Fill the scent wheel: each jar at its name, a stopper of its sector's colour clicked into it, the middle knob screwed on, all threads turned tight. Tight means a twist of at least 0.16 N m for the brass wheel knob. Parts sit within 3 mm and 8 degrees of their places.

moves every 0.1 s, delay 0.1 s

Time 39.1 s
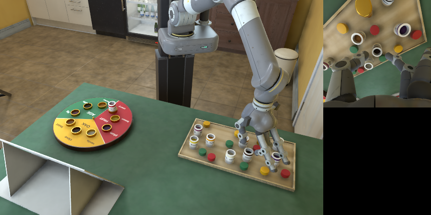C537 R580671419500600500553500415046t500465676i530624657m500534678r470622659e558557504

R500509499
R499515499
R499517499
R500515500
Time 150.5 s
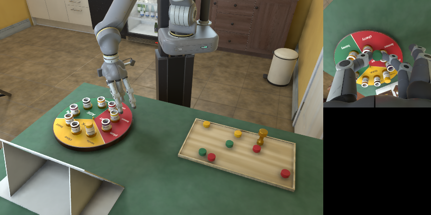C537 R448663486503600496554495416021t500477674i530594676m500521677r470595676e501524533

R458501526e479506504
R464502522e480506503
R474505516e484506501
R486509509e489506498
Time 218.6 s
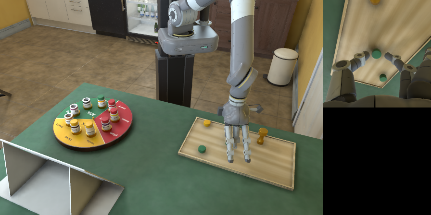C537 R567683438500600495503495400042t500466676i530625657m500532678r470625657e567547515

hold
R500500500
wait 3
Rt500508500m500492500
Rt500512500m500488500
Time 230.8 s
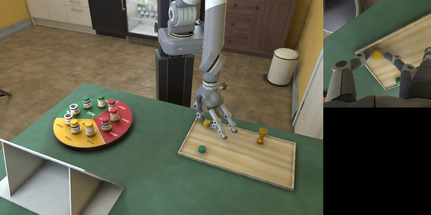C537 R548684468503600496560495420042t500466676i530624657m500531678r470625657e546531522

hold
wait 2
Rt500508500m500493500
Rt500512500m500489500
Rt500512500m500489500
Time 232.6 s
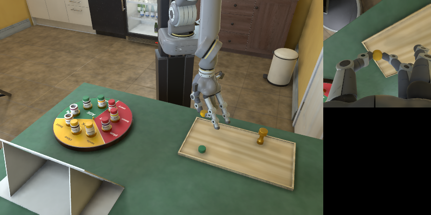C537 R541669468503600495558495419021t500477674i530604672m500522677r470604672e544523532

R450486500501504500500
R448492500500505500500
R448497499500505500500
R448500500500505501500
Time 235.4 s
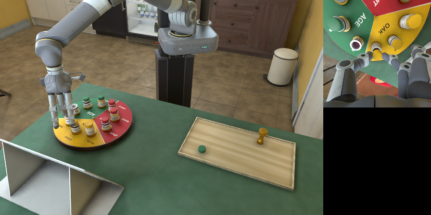C537 R399666467501600495521495402021t500477674i530599675m500522677r470600675e474554517

R501500500
hold
hold
hold
hold
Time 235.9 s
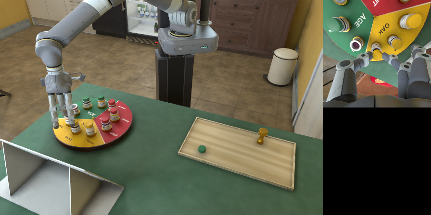C537 R399666467501600495520495402021t500477674i530599675m500522677r470600675e474554517

R500502500
R500505501
R500506501
R500506500
R500507500
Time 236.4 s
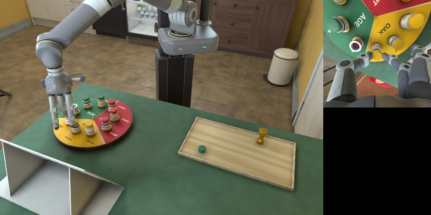C537 R399668467501600496520495402021t500477674i530599675m500522677r470600675e474555516

R500508500
R500509500
R500510500
R500513500
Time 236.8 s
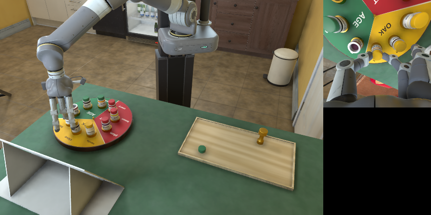C537 R399671467501600495520495402021t500477674i530599675m500522677r470600675e473557516

R500516499
hold
R500514499
R500508499
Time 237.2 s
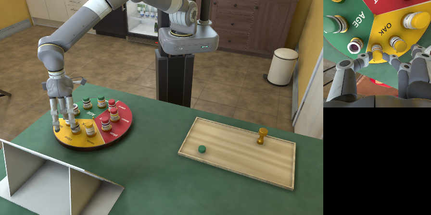C537 R399671467500600495520495402021t500478674i530599675m500522676r470600675e473557516

R500501499
R500500499
hold
hold
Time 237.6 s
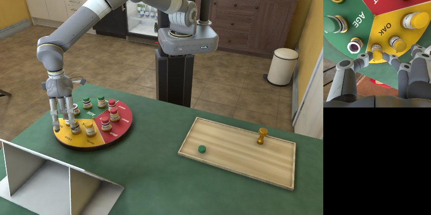C537 R399671467501600495520495402021t500478674i530599675m500522677r470600675e473557516

R500500500t500520492m500468486
Rt500501500m500499500
R500499500t500499500m500501500
R500497500t500498500m500502500
R500490500t500497499m500502499
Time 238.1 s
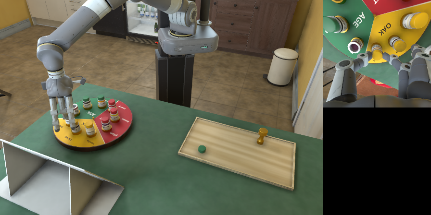C537 R399671467501600495520495402026t500475675i530599675m500524678r470599675e473556516

R503483499t500493500i500507496m500505500r500507496
R518482495t500492500i500514491m500506500r500514491e517485499
R535486491500499500500t500494501i500514491m500505501r500519487e526480497
R547491487i500514490r500517488e531478497
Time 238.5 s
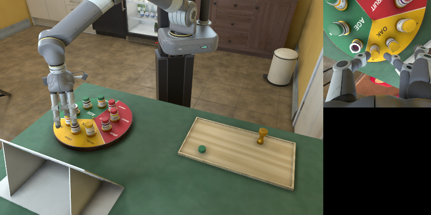C537 R404664465501600495520495402037t500469675i530608670m500529677r470609669e476552517

R551496486500499500500i500513490r500512491e532480497
R552499486501498500500i500510492
R552500485501497499500m500501500r500503497
R553499485i500503497
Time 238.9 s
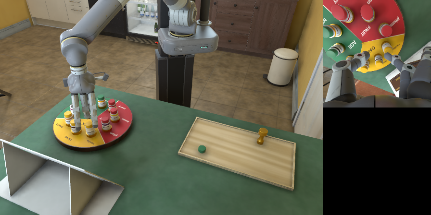C537 R426662459501600495523495403041t500467675i530623659m500531678r470623659e490543516

R553500486500498500500r500502498
R552500486500497500500r500504496
R552500485
R552500486500498500500
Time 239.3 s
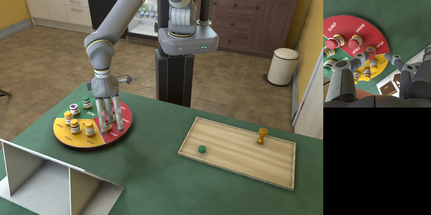C537 R450662453501600495526495404041t500467675i530624657m500532678r470622660e503537516

R552500486500498500500r500503497
R552500486500498499500
R552500485500497499500e528498498
R552500485e529499498
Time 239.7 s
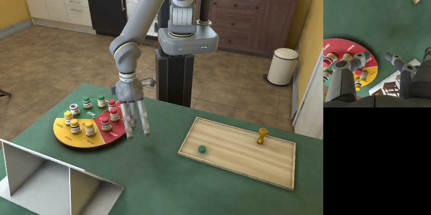C537 R472662447501600495529495404042t500467675i530625657m500532678r470621660e514534516

R553500486501498500500r500503497
R552500486500498500500
R552500485500498500500
R552500486500497500500r500503497
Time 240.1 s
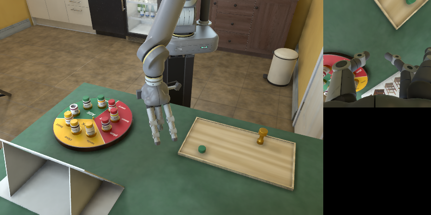C537 R496662440501600495532495405042t500467675i530625657m500532678r470620661e527534515

R552501486
R552502485500498499500r500503497
R552504485500498499500r500503497
R550511486500498500500r500503497
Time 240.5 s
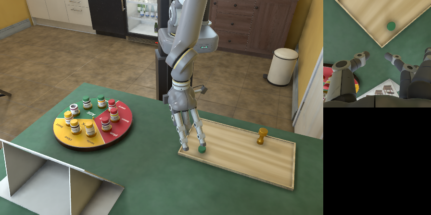C537 R519663434502600496535496406042t500467675i530625657m500532678r470618663e537536515

R546517488r500503497
R534523490
R521526494499499499500r500505496
R509522497
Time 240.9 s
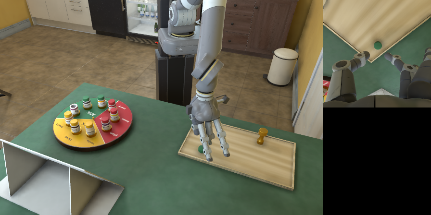C537 R537671429501600496537496407042t500467675i530625657m500532678r470616665e546542511

R502516499r500505496
R500508500r500505496
R499502501500500500500r500504496
hold
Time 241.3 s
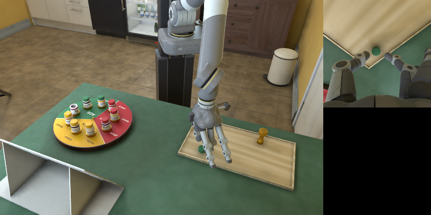C537 R538677429502600496537495407042t500467675i530625657m500532678r470621660e546546508

R500500500r500504496
Rr500503497
R500500500
Re504500501
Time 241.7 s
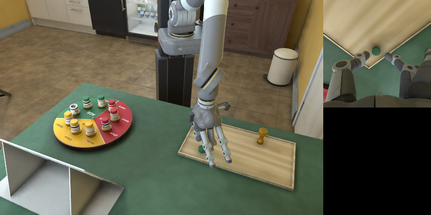C537 R538677429502600496537495407042t500467675i530625657m500532678r470620661e546546508

Rr500503497
hold
R500501500r500503497
R500504500r500503497
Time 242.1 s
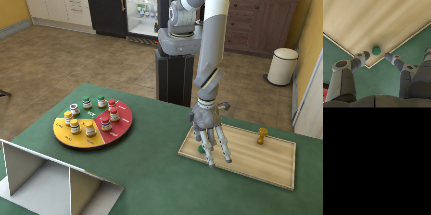C537 R538677429502600496537495407042t500467675i530625657m500532678r470618662e547546508

R500507500r500506494
R500512500
R500514500
R500512501
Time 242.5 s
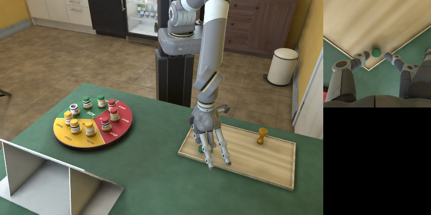C537 R538681429502600496537496407042t500467675i530625657m500532678r470618662e547548507

R500507500
R500503500
hold
hold
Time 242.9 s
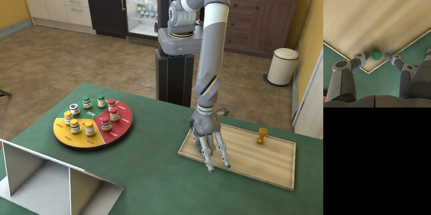C537 R538684429502600496537495407042t500467675i530625657m500532678r470619662e547550505

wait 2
Rt500507500m500492500
Rt500511500m500488500
Rt500511500m500488500
Rt500501500m500499500
Rt500510496i500497503m500483493r500504496
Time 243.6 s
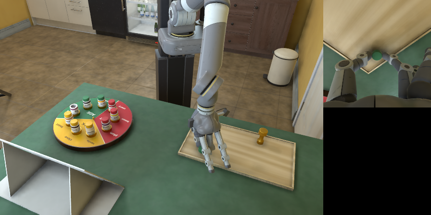C537 R538684429502600496537495407026t500475676i530625657m500523678r470619662e547550505

Rt500525489i500494505m500460479r500501499
Rt500538479i500493506m500445462r500498502
Rt500538479i500492506m500446463r500495504
R499496500t500539479i500492506m500445463r500495504
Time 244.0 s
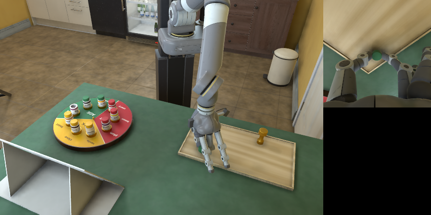C537 R538684429502600496537495407022t500476675i530620661m500521677r470616664e547550505

R499488500i500492506m500445462r500494504
R496476502i500492505r500495503
R490465505500499500500i500492505
R479463509500498500500i500492505r500501499
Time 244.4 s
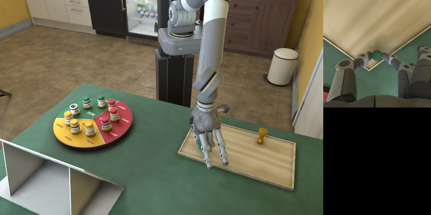C537 R537679429502600496537495407021t500477674i530610668m500521677r470607671e547547507

R467468513500496500500i500492505
R459477516501495500500i500492504
R455485518501495500500
R453492519500495500500i500496502
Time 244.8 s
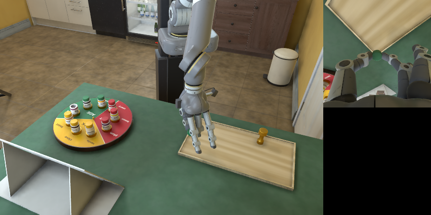C537 R524665434502600495542495409021t500477674i530600674m500521677r470603674e539536515

R451497519500494500500i500496502
R451499519501494500500e478495504
R451500519501494500500
R452500519501495501500
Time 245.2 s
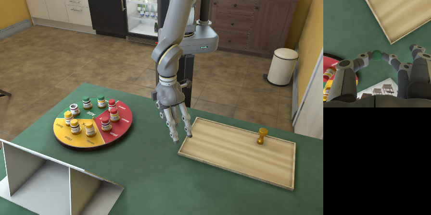C537 R503663443503600496550495414021t500477674i530595676m500521677r470603674e528532518

R452500520500495501500
R452500519500494500500
R451500519500494500500
R451500519500495500500
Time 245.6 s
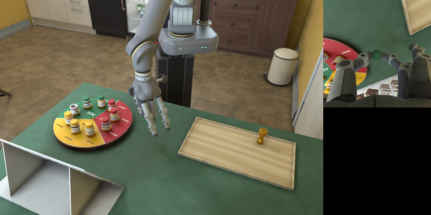C537 R482663451503600496557495418021t500477674i530595677m500521677r470603674e517530520

R452500520500495500500
R452500520500494501500
R452500519500494501500
R452500519500494500500
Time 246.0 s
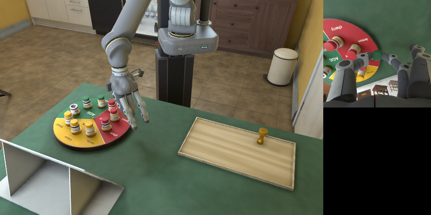C537 R460663460503600496565495424021t500477674i530595677m500521677r470603674e505531522

R451500520500495500500
R451500519500495501500e476508502
R452500519500494501500e476509502
R452500519500494500500e474510504
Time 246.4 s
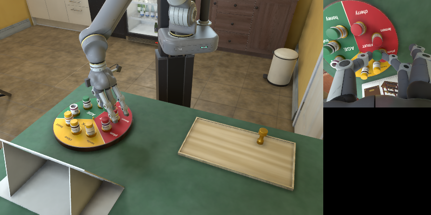C537 R438663469503600496571495430021t500477674i530595677m500521677r470603674e493533524

R451500520500495500500
R452500520500496501500
R454501519500496501500
R459501517
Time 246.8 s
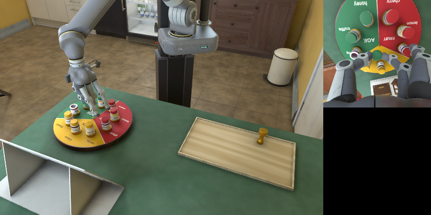C537 R417663477504600497577495436021t500477674i530595677m500521677r470603674e481538526

R464502514500499500500
R475505510
R487508505
R496508501
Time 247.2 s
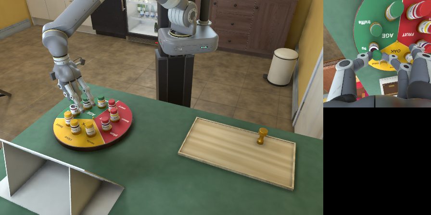C537 R401664483504600497578495438021t500477674i530595677m500521677r470603674e471544528

hold
hold
R500499501
hold
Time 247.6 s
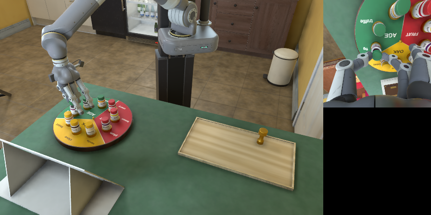C537 R400666484504600497578495438021t500477674i530595677m500521677r470603674e470545528

R500500500
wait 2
R500503500
R500506500
R500506500
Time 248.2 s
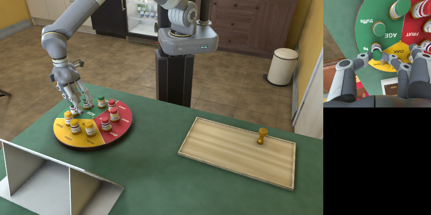C537 R400667484504600497578495438021t500477674i530595677m500521677r470603674e470546528

R500506500
R500506500
R500507500
R500509500
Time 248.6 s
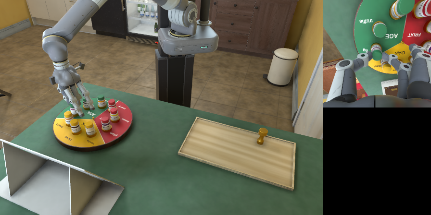C537 R400670484504600497578495438021t500477674i530595677m500521677r470603674e469547527

R500511500
R501514500
R501517500
hold
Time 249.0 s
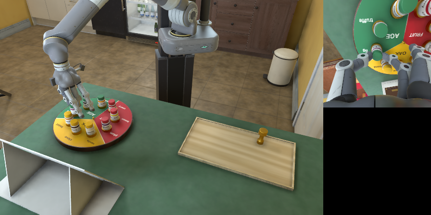C537 R400671484503600496578495438021t500477674i530595677m500521676r470602674e469548527

R501515500
R501508500
R501502500
R501501500
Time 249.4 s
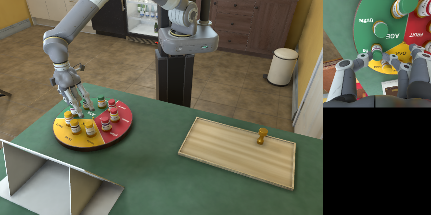C537 R400671484503600496578495438021t500477674i530595677m500521676r470602674e469548527

R501501500
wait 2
Rt500520492m500468486r500503498
R501500500t500500499m500499500r500501500
R501499500t500499500m500501500
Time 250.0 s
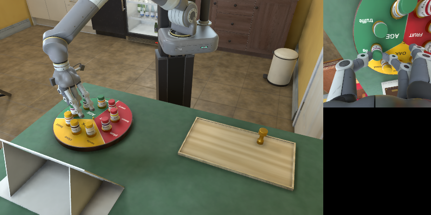C537 R400671484504600497578495438022t500477674i530595677m500522677r470602674e469548527

R501497500t500498500m500502500
R500490500t500497500m500502500
R503482499t500492501i500509496m500508500r500506496
R520481495t500490501i500517491m500509500r500513491
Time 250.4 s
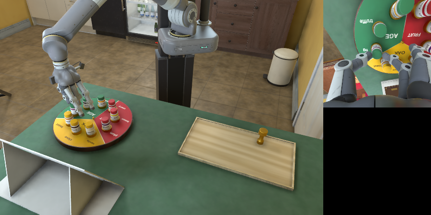C537 R400668484504600497578495438029t500473674i530595676m500525677r470603673e469546528

R538485492t500493501i500521487e527479498
R549491489t500496501i500519487r500512491
R553496488i500513490r500511491
R554499488i500508493
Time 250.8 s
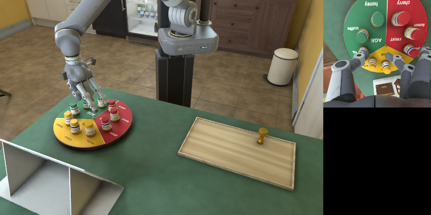C537 R417662480503600497578495438045t500465675i530619662m500533678r470617663e480538528

R554499488t500499500r500505495
R555499488501500500500i500505496
R554500488i500505496
R554500488r500501499
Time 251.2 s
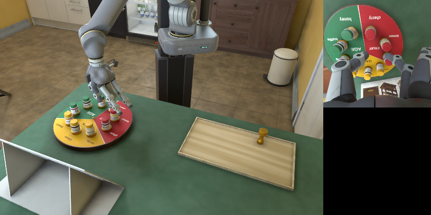C537 R441662475503600497578496438046t500465676i530621661m500533678r470623658e493530528

R554500489i500503497
R554500489r500501500
R554500488501499500500
R554500488e529495498
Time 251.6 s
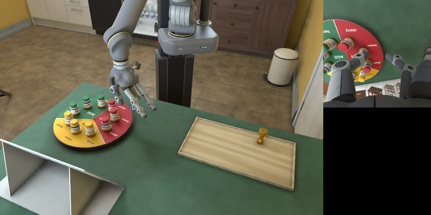C537 R465662470503600498578496438046t500464676i530624657m500533678r470625656e505525529

R554500488
R554500488500500500500
R554500489
R554500488500500500500
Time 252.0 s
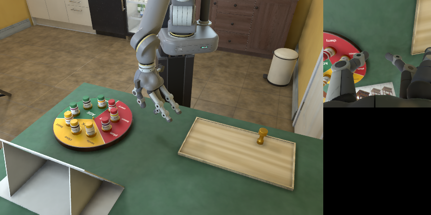C537 R489662465502600498578497438046t500464676i530625657m500533678r470625657e517524529

R554500488
R554500488
R553500488501500500500
R554500488
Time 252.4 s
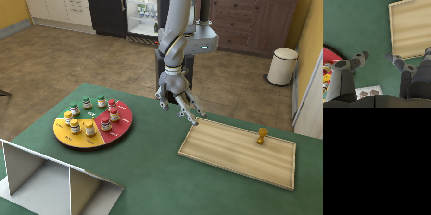C537 R513662459502600499578498438046t500464676i530625657m500533678r470625657e527523529

R554500488
R554500489500500500500
R554500489e527506496
R554500488e528508496
